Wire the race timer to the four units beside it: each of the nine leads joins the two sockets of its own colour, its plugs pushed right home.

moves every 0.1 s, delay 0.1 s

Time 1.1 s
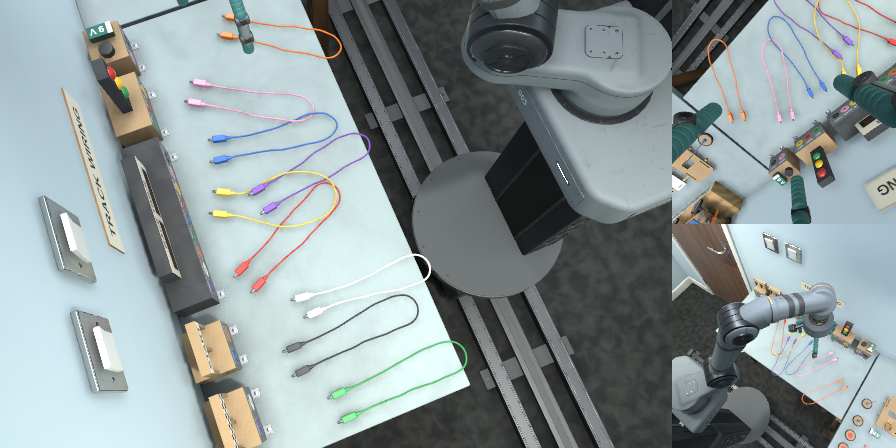C574 R462684382500600501536501407128e519602369

hold
B500495500
B500483500
B500470500
B500467500
B500477500
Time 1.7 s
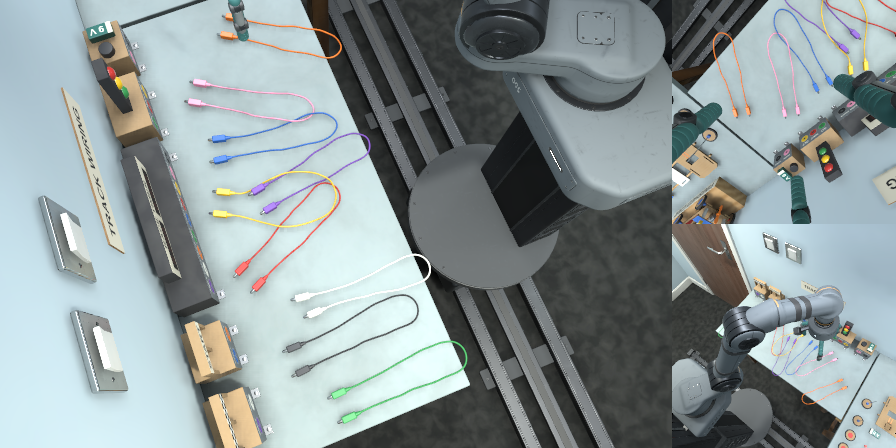C574 R458684392500600501537501407128e516602379

hold
hold
hold
hold
hold
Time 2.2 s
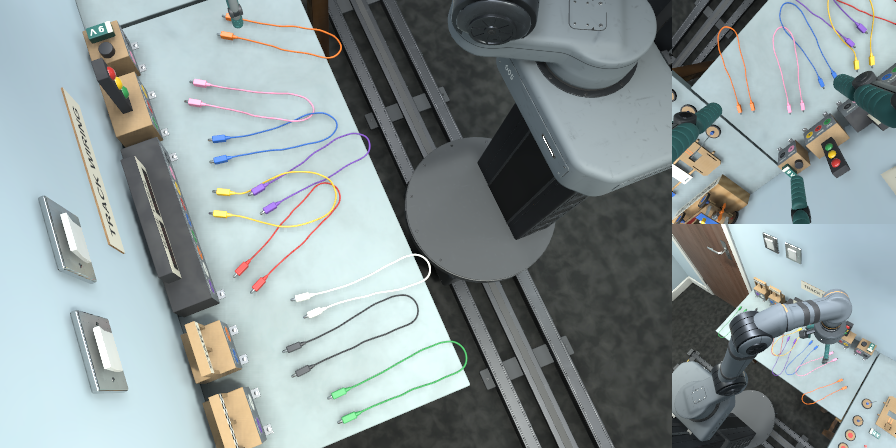C574 R457684393500600501537501407128e515602380

hold
hold
hold
R499501499
R497502495
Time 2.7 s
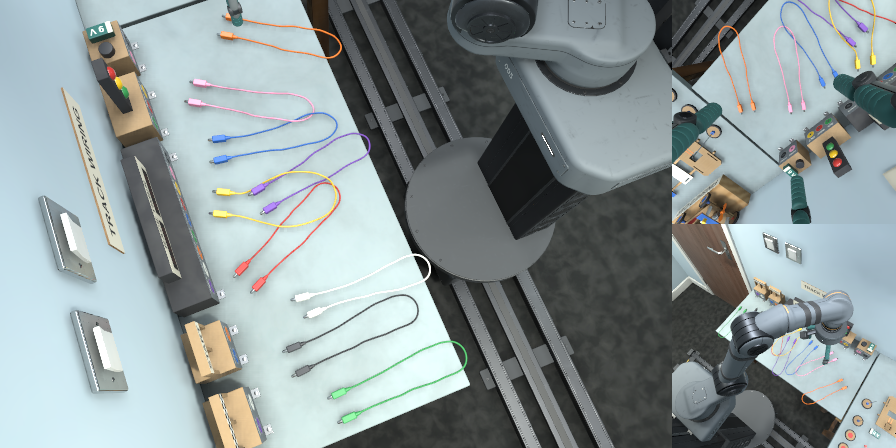C574 R457684393500600501537501407128e515602381

R495503486499500501500
R493504476497499502500
R491506468496499503500e499500492
R489508460496499503500e498500490
R490509452495499503500e498501487
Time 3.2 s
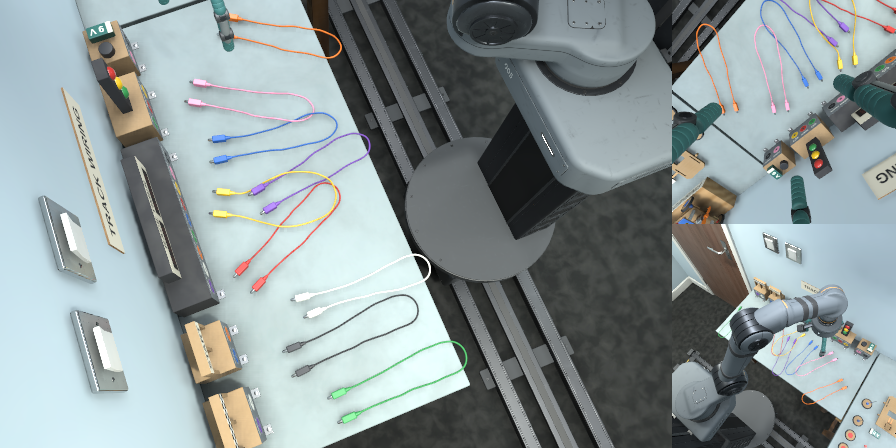C574 R453687379497600496538498407128e513602376

R491510443494500503500e498501483
R493510434493500503500e499501481
R497511426491501503500e500500479
R503512420490502503500e502501477
R509512415489502502500e504501475
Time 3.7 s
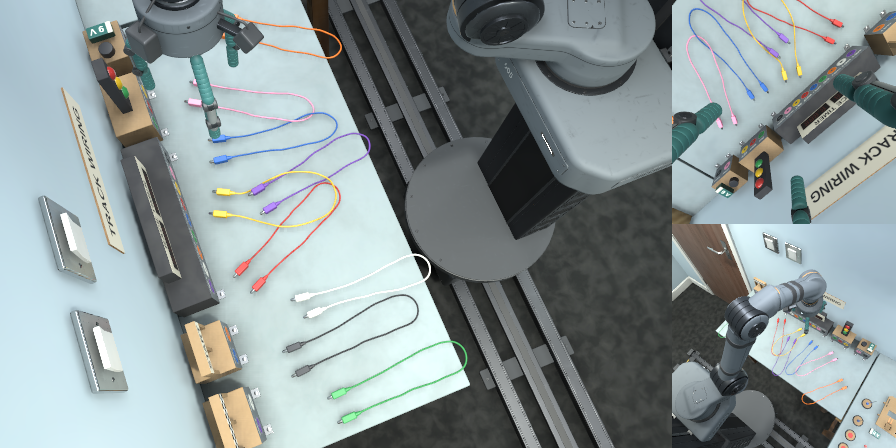C574 R450693343492598483537487408128e513603365

R517511410488503500500e505501473
R526511407488505499500e507501472
R535511407488506498500e511502471
R545511408487507496500e514502470
R555511412488508494500e516502470
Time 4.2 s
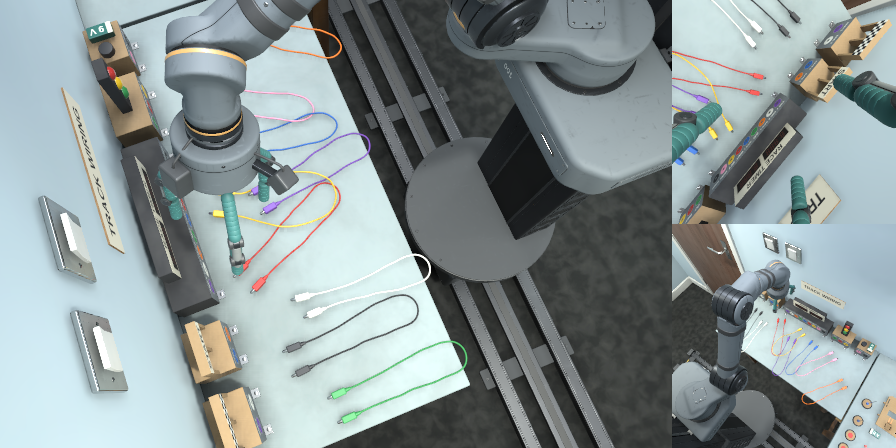C574 R465699294492593464527467410128e517604349

R563512418489510493500e519502470
R570512426490511491500e523502471
R576513435491512490500e526503472
R579514445492513490500e529504475
R581515457494514490500e532504476
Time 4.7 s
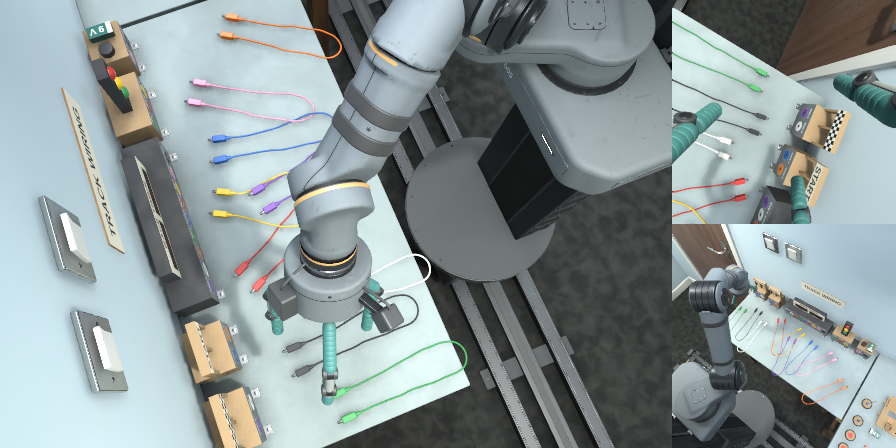C574 R503706255496587450501450413128e529606333

R580516469495515490500
R565516480495518493500
R533513491495523498500
R502510501495525503500
R485507509496525506500
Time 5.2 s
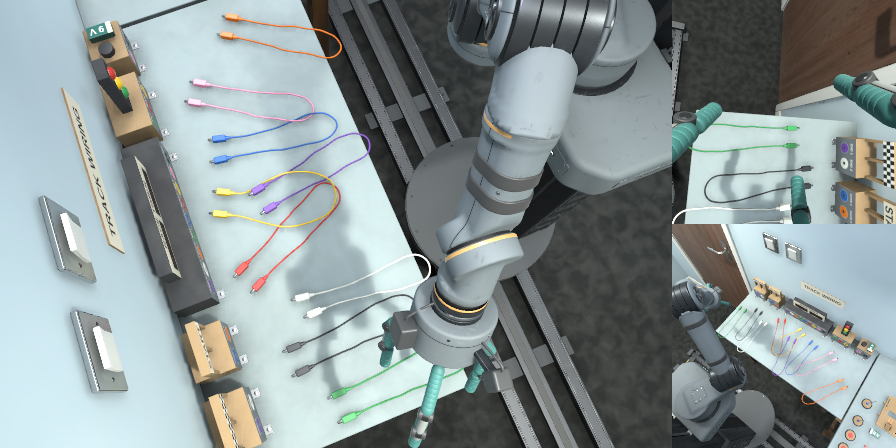C574 R528714246482582446467443425128e546607324

R479504516496525508500
R481502521496524510500
R486502527497523511500
R495503531497522510500
R504503533496521509500
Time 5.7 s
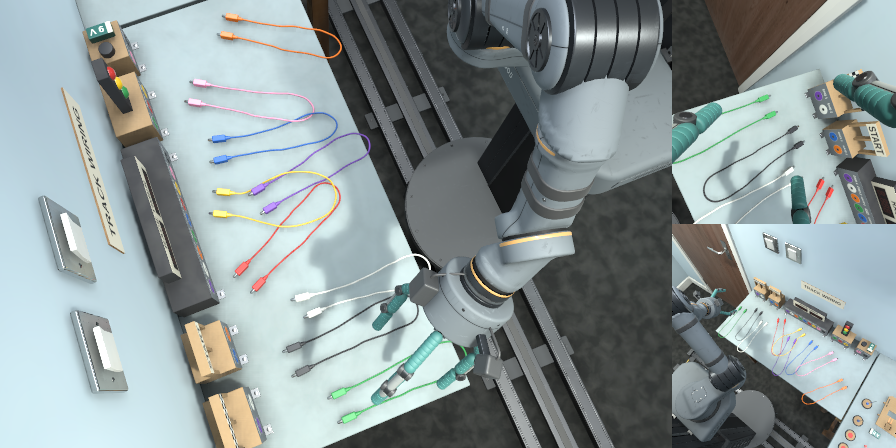C574 R520715258448572455449431449128e556610320

R508501534496519510500
R507496534495516512500
R504491533495514513500
R502486530494511513500
R502483526494509513500
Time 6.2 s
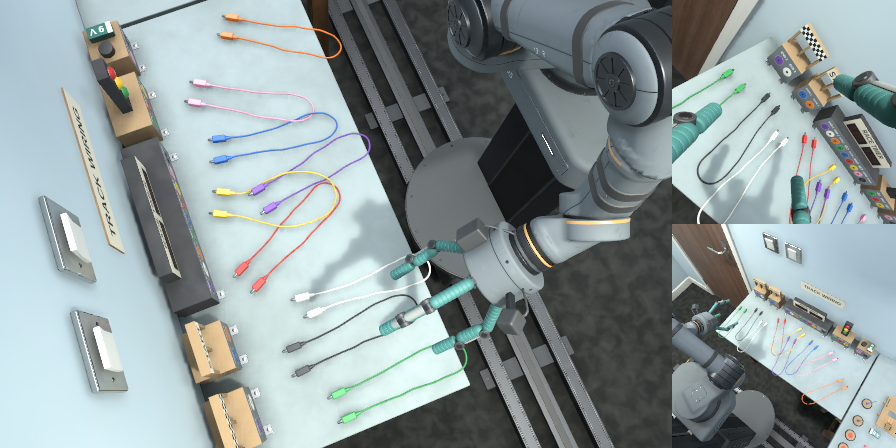C574 R524712276424555465453416472128e573615318

R503482523494507513500
R504483519494505512500
R506485514495503510500
R507488509496501507500
R507493505496500505500
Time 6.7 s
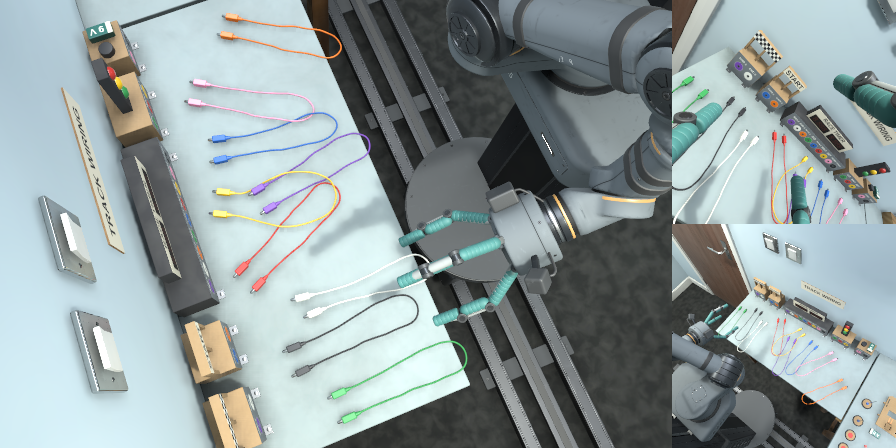C574 R527703285413536466468407484128e585618319

R505496503497500504500
R504498501
hold
hold
hold
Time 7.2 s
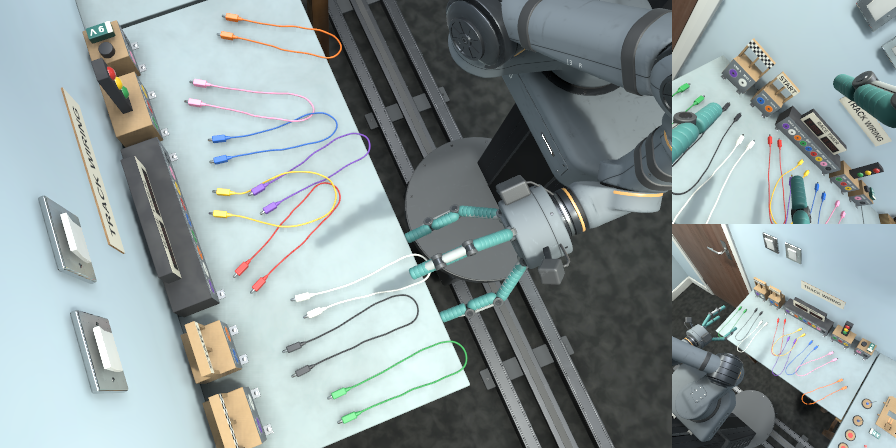C574 R528702286412532465471405487128e588620320

R500500499
R501500497 B500498500
R503500494 B500494500
R504500492 B500490500
R504500490 B500488500
R504500489 B500487500
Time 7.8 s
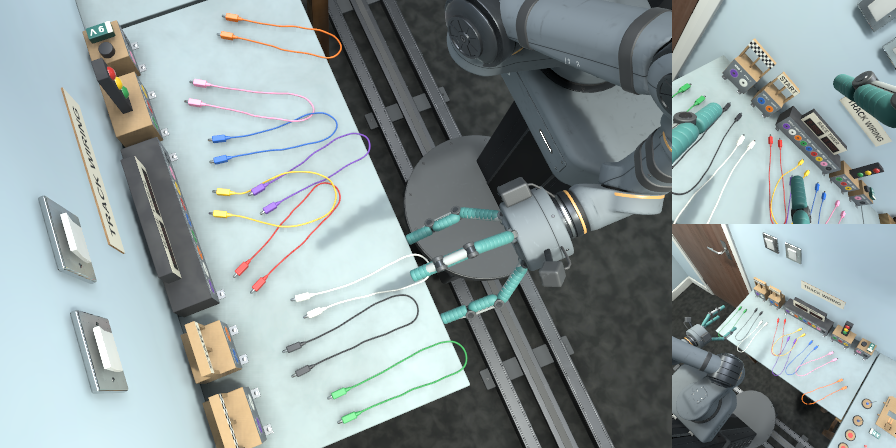C574 R529702286412532465471405487128e586621321

R505500488500499500500 B500487500
R505500488 B500488500
R504500490 B500490500
R502500493 B500492500
R501500496
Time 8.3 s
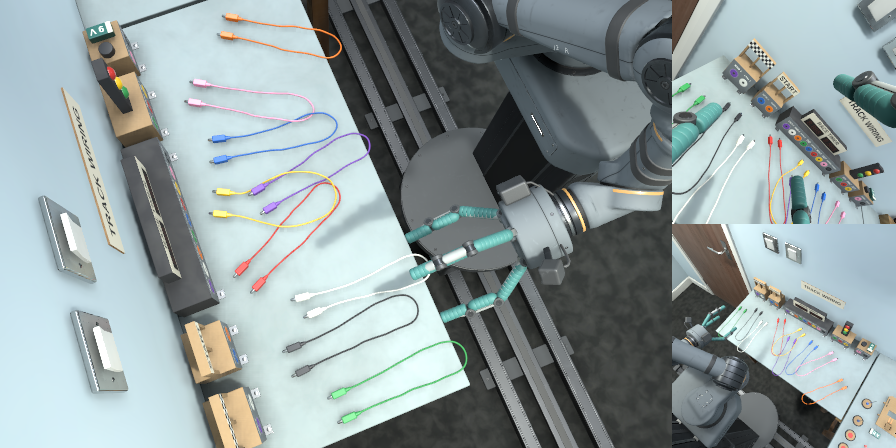C574 R528702286412532465471405486128e584621324

hold
R501500499
hold
hold
hold
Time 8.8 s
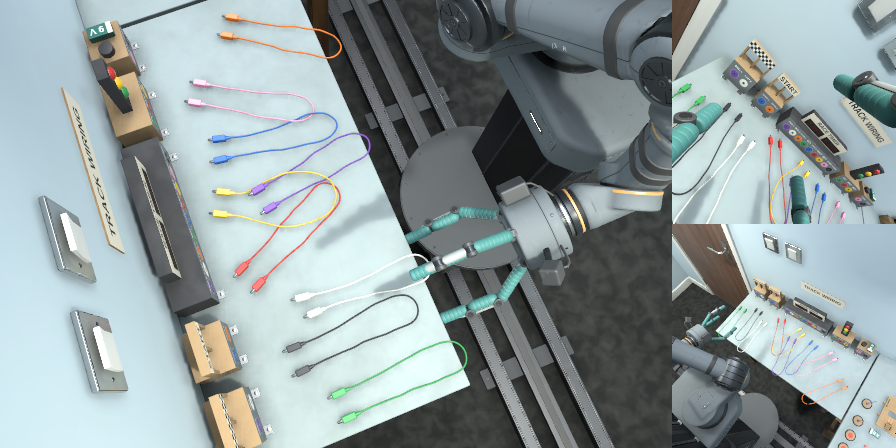C574 R528702286412532465471405486128e584621325

R487505499500501500460
R473510497500502499460
R460514496500504499460
R453516496500504499460
R450518497500505498460
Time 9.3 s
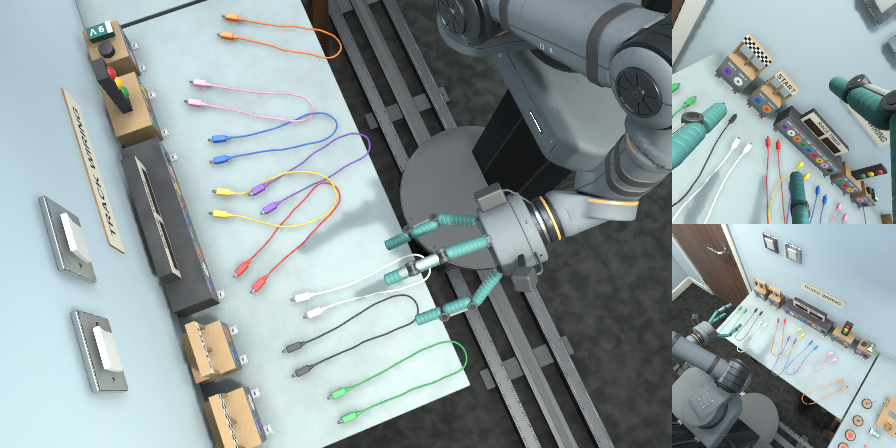C574 R516706284411532469470405488112e574626319

R450518499500505498460
R451518504500505498460
R453520511501506498460
R457520520500506498460
R461520528500506498460
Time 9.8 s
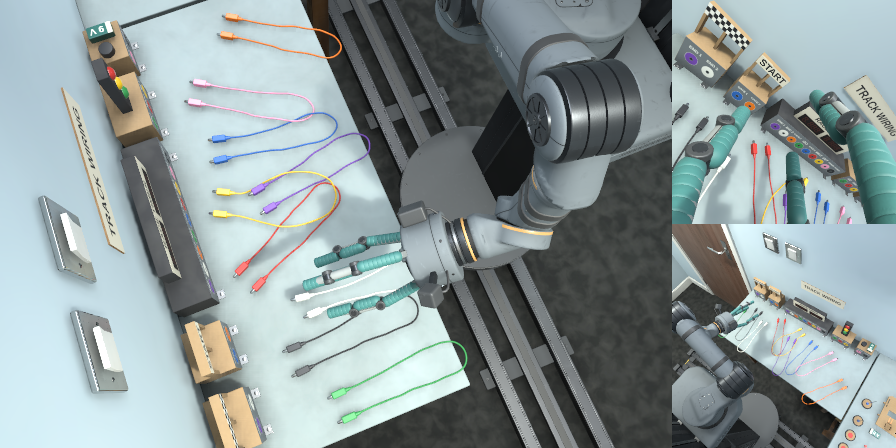C574 R490717287409535479466406490066e554633314

R467519537500507498464
R473517543500507498500
R479516546500507498500
R483516548500507498500
R484515548500508498500
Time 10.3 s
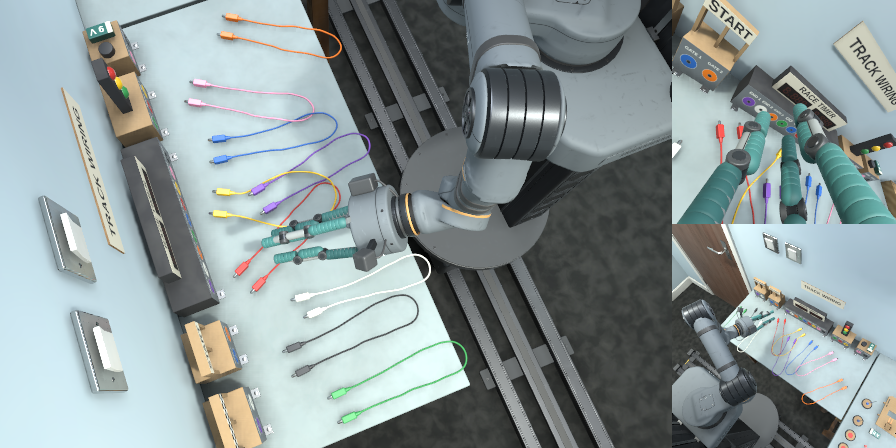C574 R474726308408538491462408495026e542639319

R483515548500508497500
R483515548500508497500
R483516549500507498500
R484515549500507498500
R484515549500507498500
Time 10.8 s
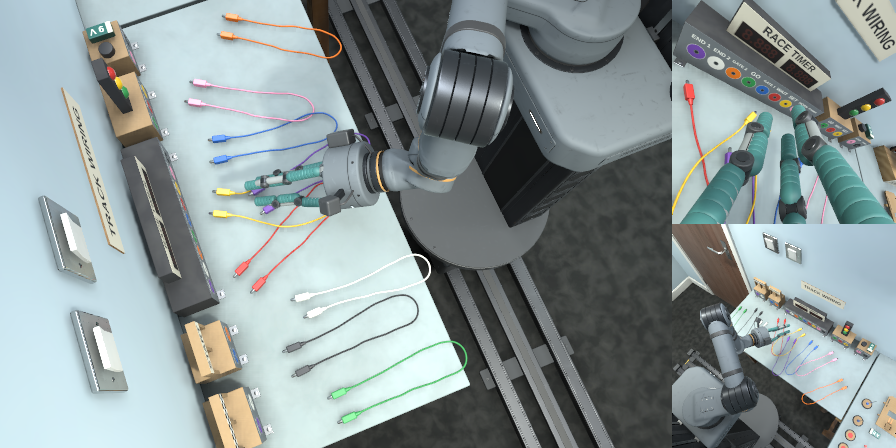C574 R465735334409542503458409501026e530645328

R483515548500507498500
R483516548500507498500
R484516548499506498500
R484517548500506499500
R484519547500506499500
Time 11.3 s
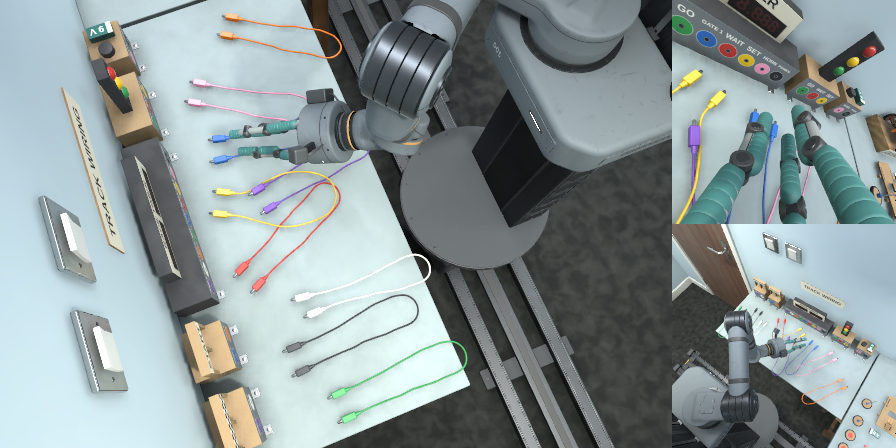C574 R457743360412545514455411507026e515653342

R483521544500505499500
R485522540499504498500
R488519532
R494511518500501499500
R499504506
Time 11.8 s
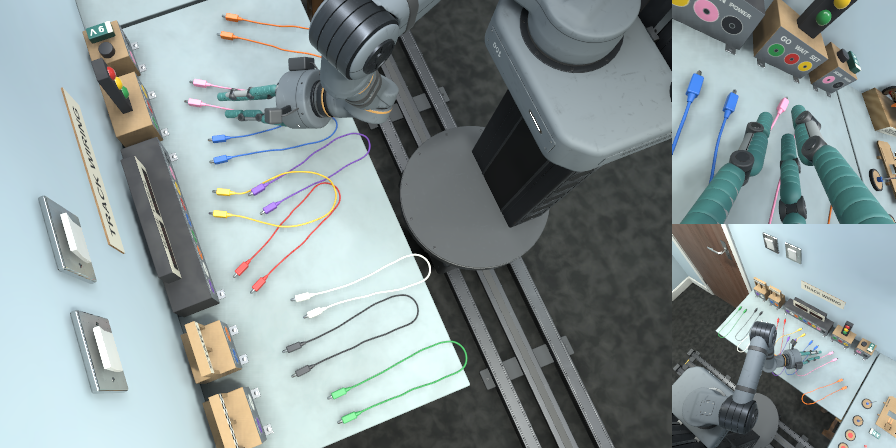C574 R449754382414547520454412511026e503661358

R500500499500500500500
hold
R499500500
R492502501500499500500
R484504503
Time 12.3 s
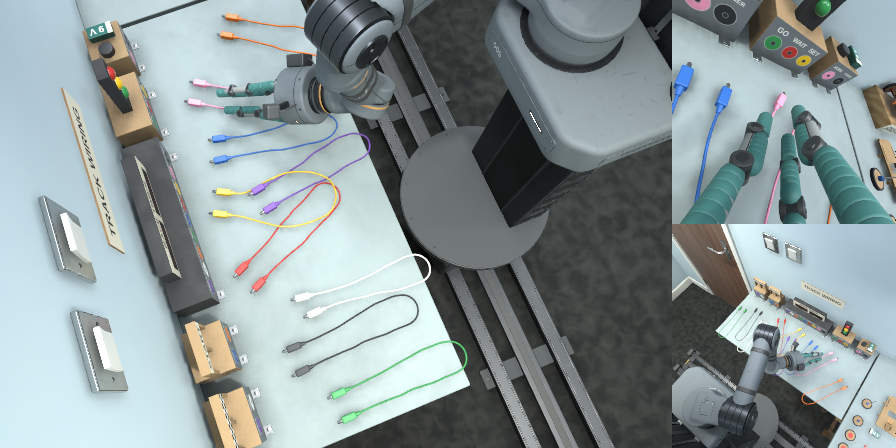C574 R449754382414547520454412511026e502662359

R478507505500498500500
R475508505500497500500
R475508505500496500500
R478509504500496500500
R485512503
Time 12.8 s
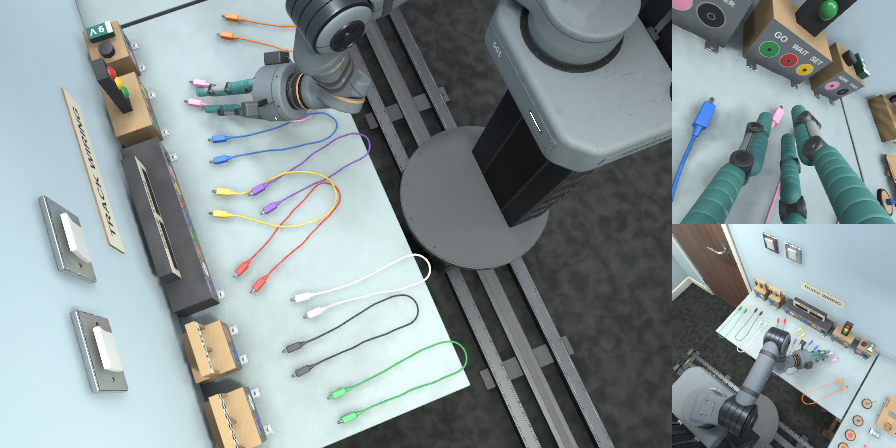C574 R436758384413547516454412508026e495665370

R491512501499498500500
R495510500
R498507501500499500474
R500504500
R500505500500500499500
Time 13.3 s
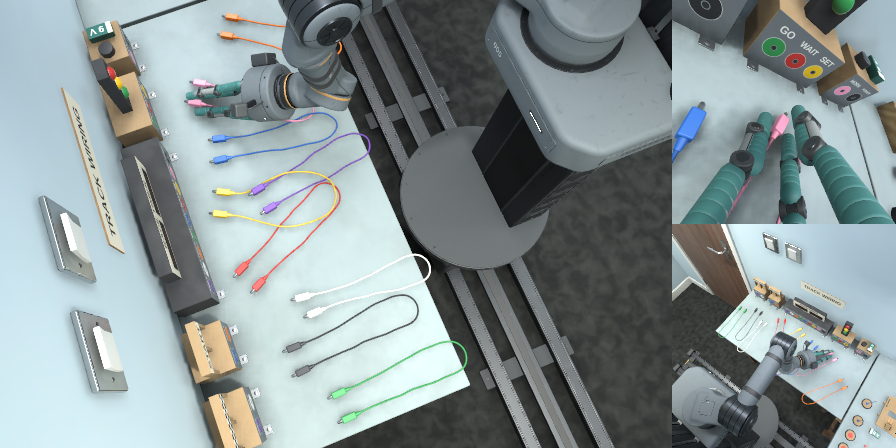C574 R432763385412546514455411507024e494670372

hold
hold
hold
hold
hold
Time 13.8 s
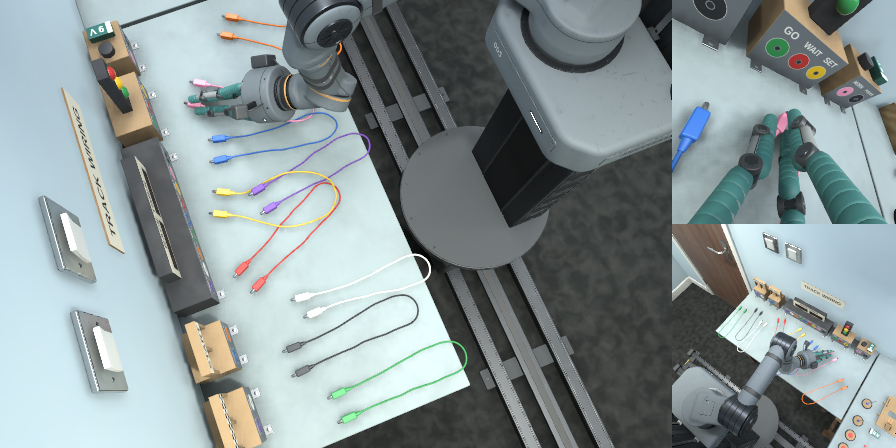C574 R432764384412546514454411507014e494670372

hold
hold
hold
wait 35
R502487501500500499500
R503471499500498499500
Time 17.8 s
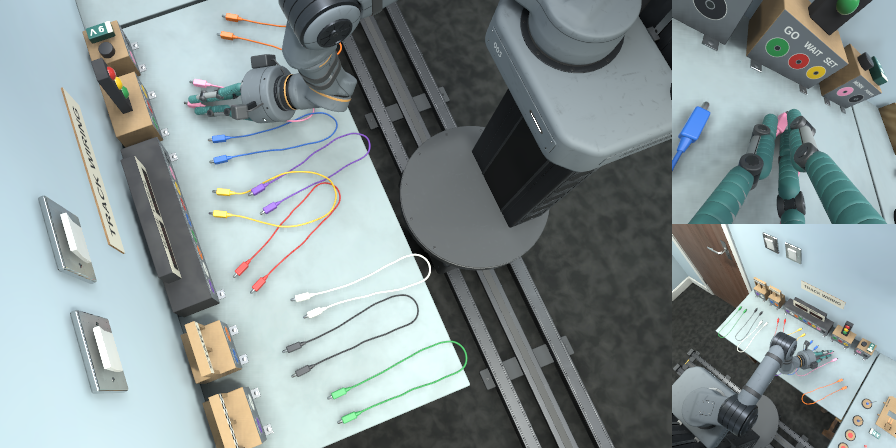C574 R433763384413547514454412507014e494668372

R503456492500492500500
R504452486500487501500
R505457474500483501500
R505469462500481500500
R506486453500481500500
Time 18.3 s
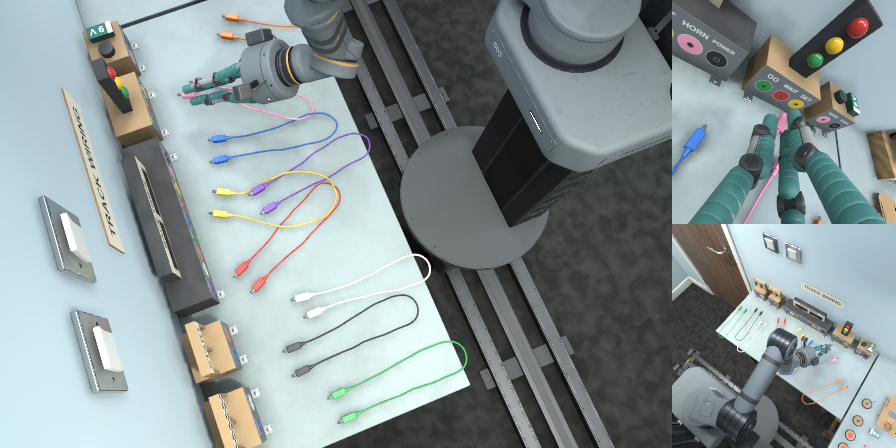C574 R435742376412547496453412498014e497646377

R506503450500481500500
R503521454500481501500
R500534463500483500500
R497537475499488500500
R496532485499492499500
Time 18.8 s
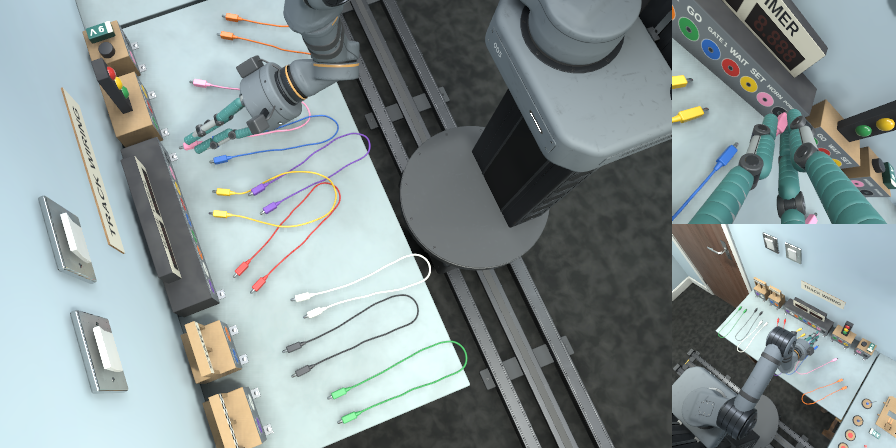C574 R436749353417547469456412483014e494657375

R498519493
hold
R500501501
hold
hold
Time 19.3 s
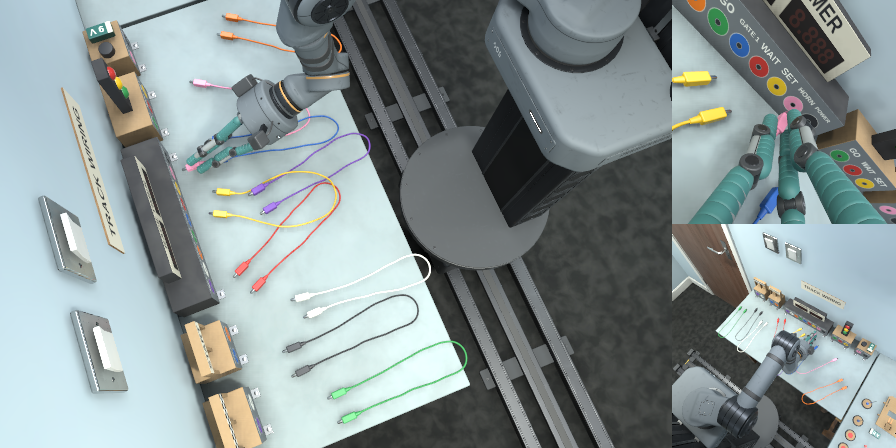C574 R436756351419547464457412481014e493662376

hold
R500500500
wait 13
R495500498
R489500496
R488500496
